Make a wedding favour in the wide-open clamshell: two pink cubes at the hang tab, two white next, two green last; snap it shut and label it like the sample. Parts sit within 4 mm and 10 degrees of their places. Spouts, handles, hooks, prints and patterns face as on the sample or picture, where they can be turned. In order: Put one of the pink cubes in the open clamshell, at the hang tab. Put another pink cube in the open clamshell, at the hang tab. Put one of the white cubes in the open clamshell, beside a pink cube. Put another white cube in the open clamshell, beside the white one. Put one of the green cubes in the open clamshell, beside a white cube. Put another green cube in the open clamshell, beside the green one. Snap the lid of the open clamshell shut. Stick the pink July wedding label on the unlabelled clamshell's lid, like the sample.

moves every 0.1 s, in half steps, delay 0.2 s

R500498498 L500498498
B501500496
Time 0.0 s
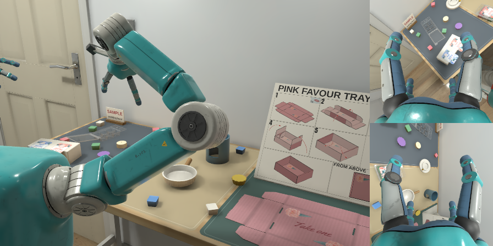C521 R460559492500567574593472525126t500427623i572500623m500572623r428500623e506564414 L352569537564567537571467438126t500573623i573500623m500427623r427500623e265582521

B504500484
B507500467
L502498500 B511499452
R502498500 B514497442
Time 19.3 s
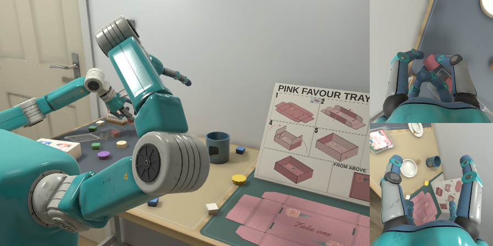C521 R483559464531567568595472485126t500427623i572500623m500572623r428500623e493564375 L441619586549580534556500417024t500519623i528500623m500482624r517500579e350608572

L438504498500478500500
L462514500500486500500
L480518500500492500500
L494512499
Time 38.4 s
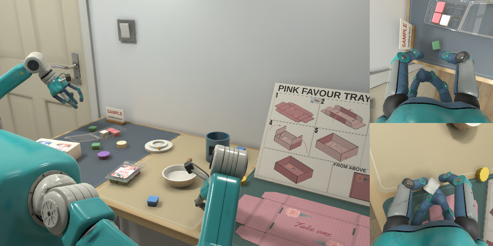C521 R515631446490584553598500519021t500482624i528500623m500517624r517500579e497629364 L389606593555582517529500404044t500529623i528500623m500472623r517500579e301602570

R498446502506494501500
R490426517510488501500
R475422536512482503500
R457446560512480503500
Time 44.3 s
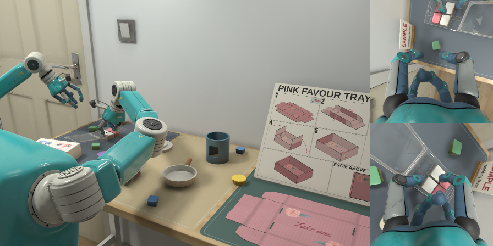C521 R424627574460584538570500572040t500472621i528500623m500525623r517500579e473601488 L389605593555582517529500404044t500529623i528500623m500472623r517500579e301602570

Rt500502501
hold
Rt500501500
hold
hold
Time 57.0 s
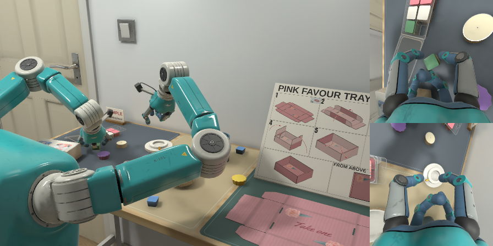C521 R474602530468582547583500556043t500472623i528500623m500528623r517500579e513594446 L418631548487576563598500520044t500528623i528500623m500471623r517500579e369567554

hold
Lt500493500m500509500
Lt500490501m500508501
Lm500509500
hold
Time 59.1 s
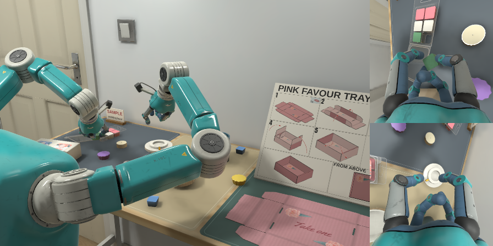C521 R474602530468582547583500556043t500472623i528500623m500528623r517500579e513594446 L418622551497577564600500506024t500519623i528500623m500482624r517500579e363559553

L499488532500538500500
L499492534500536500500
L499494536500536500500
L497498536498536500500
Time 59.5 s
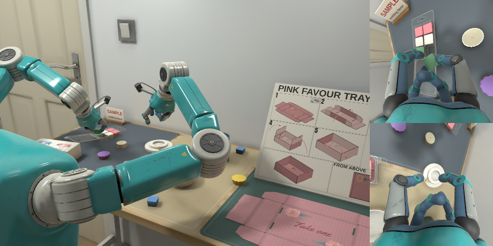C521 R474602530468582547583500556043t500472623i528500623m500528623r517500579e513594446 L418619558515577563597500477024t500519623i528500623m500482624r517500579e351559558

L497500534498536500500
L499504528500532500500
L500506522500528500500
L499512512500520498500
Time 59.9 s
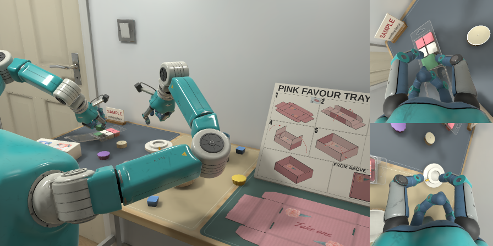C521 R474602530468582547583500556043t500472623i528500623m500528623r517500579e513594446 L418619566530577556588500452024t500519623i528500623m500482624r517500579e338562563

L498516504500510498500
L498510500500504500500
hold
hold
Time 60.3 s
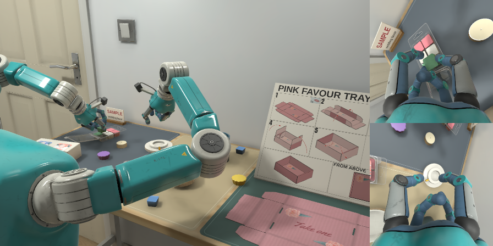C521 R474602530468582547583500556043t500472623i528500623m500528623r517500579e513594446 L418622568537577552581500442024t500519623i528500623m500482624r517500579e332566566

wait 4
L500504498500502500500
L500510498
L500512498502502500500
L500512498502502500500
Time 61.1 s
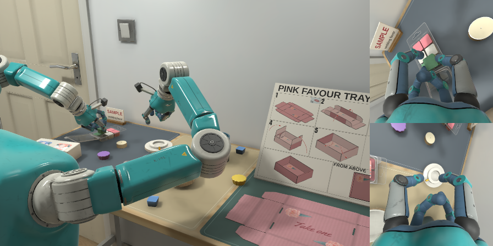C521 R474602530468582547583500556043t500472623i528500623m500528623r517500579e513594446 L418623568538577552581500441024t500519623i528500623m500482624r517500579e332566566

L500512498
L500510498
hold
L498500498
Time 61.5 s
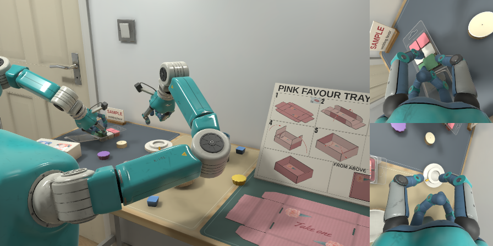C521 R474602530468582547583500556043t500472623i528500623m500528623r517500579e513594446 L419627568538576552580500440024t500519623i528500623m500482624r517500579e333568567

hold
hold
Lt500510500m500491500
Lt500514499m500493499
Lt500512498m500493499
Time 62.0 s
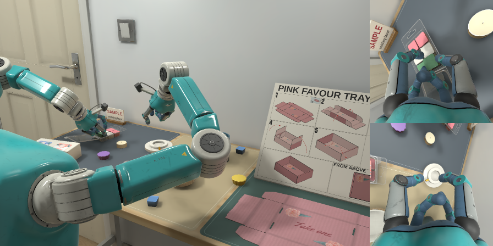C521 R474602530468582547583500556043t500472623i528500623m500528623r517500579e513594446 L418627568538576552580500440024t500519623i528500623m500482624r517500579e333569567

Lt500507500m500493500
Lt500499501m500496500
hold
Lt500496501
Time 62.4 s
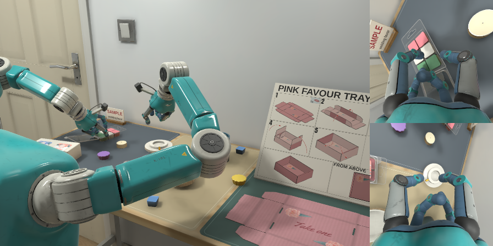C521 R474602530468582547583500556043t500472623i528500623m500528623r517500579e513594446 L418627568538576552580500440044t500532622i528500623m500474623r517500579e333569567

hold
Lt500499500
hold
hold
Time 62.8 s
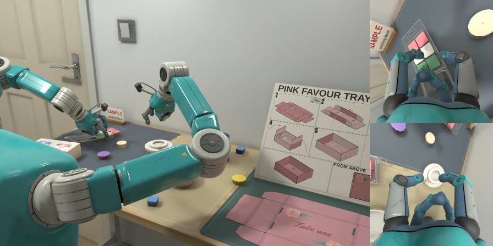C521 R474602530468582547583500556043t500472623i528500623m500528623r517500579e513594446 L418627568538576552580500440043t500528623i528500623m500472623r517500579e333569567

L498480500500504498500t500507500i507500500m500493500r475500534
L498462500502510496500t500515500i515500500m500485500r446500543
L490454497503522494500r443500538
L481454494503532492500r457500517
L471462491503534490500r477500504
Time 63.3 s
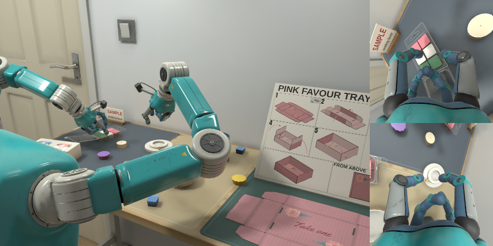C521 R474602530468582547583500556043t500472623i528500623m500528623r517500579e513594446 L418624568541576551578500438054t500534623i533500623m500467623r502500606e331568567

L465470487505536487500
L458476486505536487500
L455480486503536488500
L452484484503536488500
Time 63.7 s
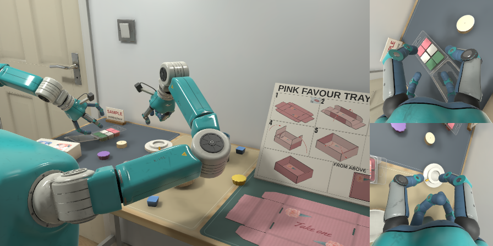C521 R474602530468582547583500556043t500472623i528500623m500528623r517500579e513594446 L413616566558570541560497420072t500543623i542500623m500458623r459500623e314568566

L452488484505536487500
L452488484505538489500
L454490484503538490500
L455490486503536488500
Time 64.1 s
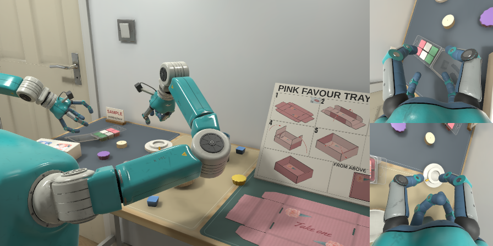C521 R474602530468582547583500556043t500472623i528500623m500528623r517500579e513594446 L403612563573563526536496407073t500543623i543500623m500457623r458500623e293573560

L455490486505536487500
L459492488505532489500
L467498489503528492500
L477508492503520494500
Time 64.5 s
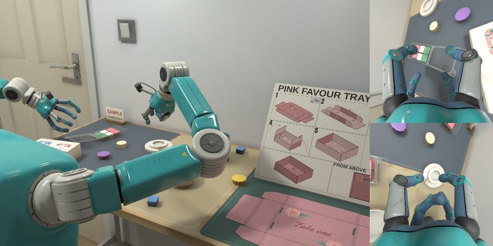C521 R474602530468582547583500556043t500472623i528500623m500528623r517500579e513594446 L394611560583556506510497400073t500543623i543500623m500457623r458500623e277577550

L487512495502512496500
L494508497
hold
hold
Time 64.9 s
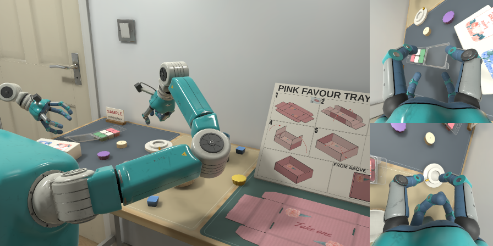C521 R474602530468582547583500556043t500472623i528500623m500528623r517500579e513594446 L389612558585552495495499400073t500543623i543500623m500457623r458500623e272579546

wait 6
L500498496
hold
hold
hold
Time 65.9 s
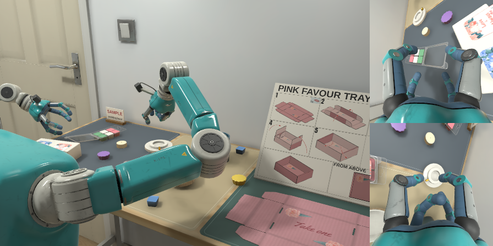C521 R474602530468582547583500556043t500472623i528500623m500528623r517500579e513594446 L388613558585552494494499400073t500543623i543500623m500457623r458500623e272579546

L500510502502502500500
L502522504
L508528501500502500500
L514530497
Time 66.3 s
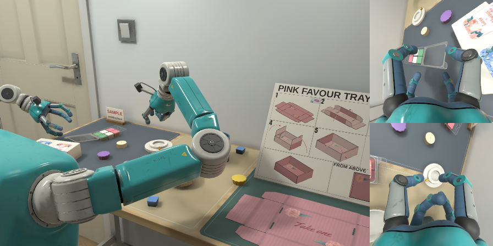C521 R474602530468582547583500556043t500472623i528500623m500528623r517500579e513594446 L389615558585552494493500400073t500543623i543500623m500457623r458500623e272579546

L520524496
L526516496
L530506497
L528498497
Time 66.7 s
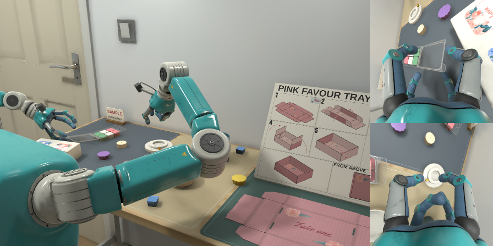C521 R474602530468582547583500556043t500472623i528500623m500528623r517500579e513594446 L392621558585552493492500400073t500543623i543500623m500457623r458500623e276580550

L518484496
L508468497
L502458500
L502454504e501484494
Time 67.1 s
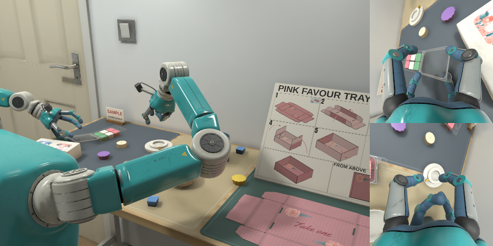C521 R474602530468582547583500556043t500472623i528500623m500528623r517500579e513594446 L398620557585552493492500400073t500543623i543500623m500457623r457500623e281580554

L509448509
L515442513
L524442524
L533444533502500500500
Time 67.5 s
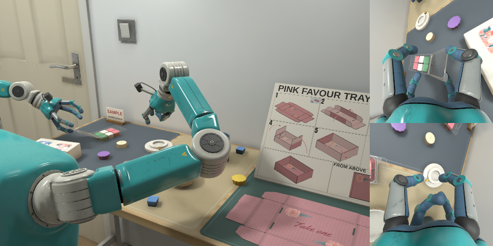C521 R474602530468582547583500556043t500472623i528500623m500528623r517500579e513594446 L399609559585552493492500400073t500543623i543500623m500457623r457500623e281577554

L544452542
L551466547502500502500
L557482553501500512500
L561494554504500522500
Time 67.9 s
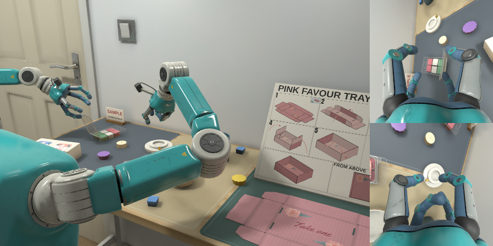C521 R474602530468582547583500556043t500472623i528500623m500528623r517500579e513594446 L407599567585552493492500400073t500543623i543500623m500457623r457500623e289574558

L563508550504498526500e595478525
L559522547502498526500e594482519
L554536537502500526500
L548546524504500524500
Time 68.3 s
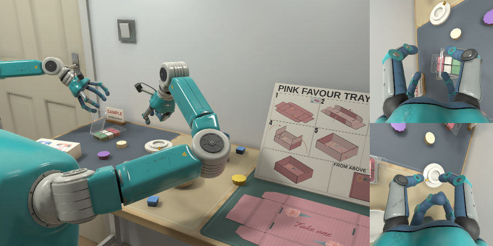C521 R474602530468582547583500556043t500472623i528500623m500528623r517500579e513594446 L420600579576565494492500400073t500543623i543500623m500457623r457500623e307571565

L539548512504498522500
L531544505504498520500
L522540502502500518500
L516536500501500514500
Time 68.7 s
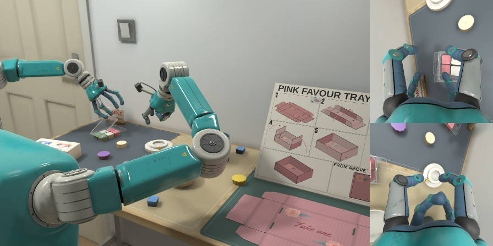C521 R474602530468582547583500556043t500472623i528500623m500528623r517500579e513594446 L430610584563578495493500400073t500543623i543500623m500457623r457500623e325570568

L510530501501500510500
L506524501501500506500
L504520502
L502516500
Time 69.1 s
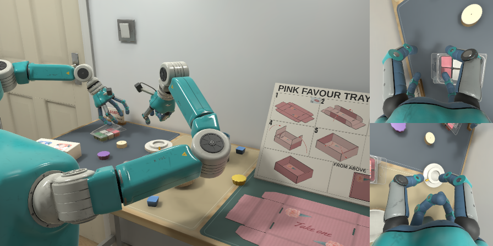C521 R474602530468582547583500556043t500472623i528500623m500528623r517500579e513594446 L433618584555583496492500400073t500543623i543500623m500457623r457500623e333571568

L500512500
L498512498
L500512498
L500514498r497500501
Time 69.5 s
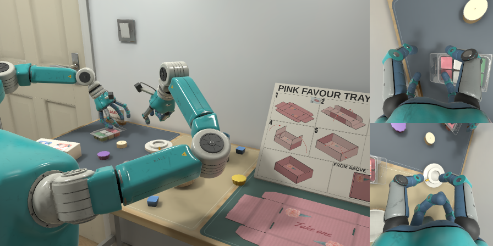C521 R474602530468582547583500556043t500472623i528500623m500528623r517500579e513594446 L434622585554584496492500400073t500543623i543500623m500457623r459500623e335573569

L500514498500500500500r495500501
Lr492500502
L502508498500500500500r490500502
L502508498r488500502
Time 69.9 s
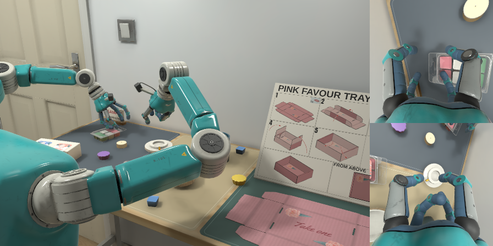C521 R474602530468582547583500556043t500472623i528500623m500528623r517500579e513594446 L433623585554584496493500400073t500543623i543500623m500457623r464500621e334573569

L502504498t500496500i496500500m500504500r499500502
L500488498500498498500t500488500i488500500m500512500r507500502e498490496
L498468496502494496500t500488500r508500502e495478492
L497452492505484493500t500489500i489500500m500511500r504500501
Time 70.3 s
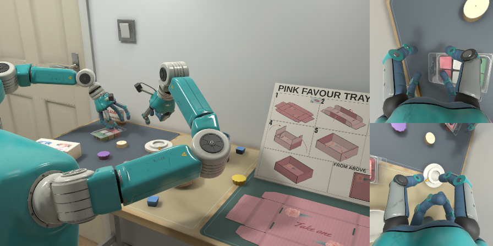C521 R474602530468582547583500556043t500472623i528500623m500528623r517500579e513595446 L433623585554584497493500400069t500541623i541500623m500459623r464500622e335573569

L495450490505476491500t500495500i495500500m500505500r504500500
L495454486505470489500t500499500i499500500m500501500
L492460481507468489500t500495498i493500498m500507498r510500497
L490460475507468491500t500499500i498500500m500502500r501500500
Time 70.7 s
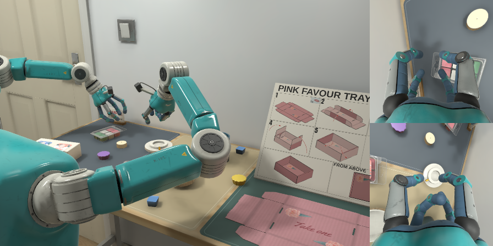C521 R474602530468582547583500556043t500472623i528500623m500528623r517500579e513594446 L433614583557582506506503400046t500529623i530500623m500470623r470500623e332567566

L489460471505470491500t500496499i495500499m500505499r505500499
L489464469505468491500t500501501i501500501m500499501r497500501
L487466469507468489500
L487468469507470489500e497456466
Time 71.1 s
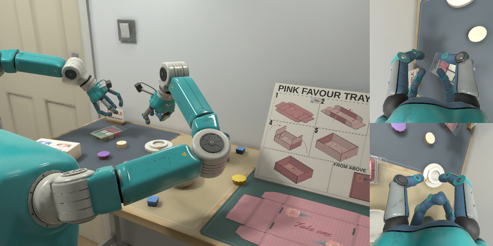C521 R474602530468582547583500556043t500472623i528500623m500528623r517500579e513594446 L431606578559577524529507405040t500527622i526500622m500474622r475500622e328557561

L489470471505472491500
L492476475503476494500
L494482480504482496500
L495488490502490496500
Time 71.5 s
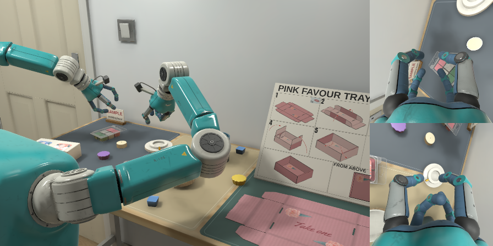C521 R474602530468582547583500556043t500472623i528500623m500528623r517500579e513594446 L429600572558571540550508414042t500528623i528500623m500472623r472500623e327548554

L497494494500496498500
hold
hold
B499500500
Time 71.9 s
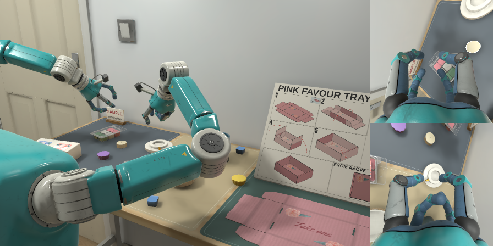C521 R474602530468582547583500556043t500472623i528500623m500528623r517500579e513594446 L428598571556570544556508417042t500528623i528500623m500472623r472500623e328546552

B493500500
B482500500
B469500500
B457500500
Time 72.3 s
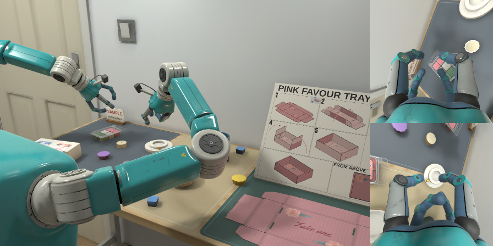C521 R473602529468582547583500556043t500472623i528500623m500528623r517500579e512594445 L428599569556570544555508417042t500528623i528500623m500472623r472500623e327546551

B448500500
B442500500
B438500501
B437500501
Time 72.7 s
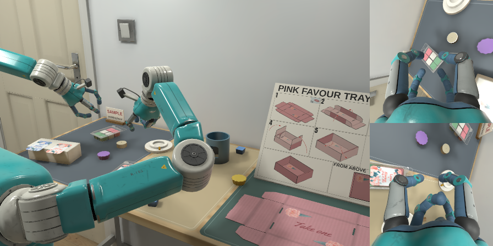C521 R461602512468582547583500556043t500472623i528500623m500528623r517500579e502594431 L416598553556570544555508417042t500528623i528500623m500472623r472500623e317546536

B441500501
B447500501
B456500501
B468500501
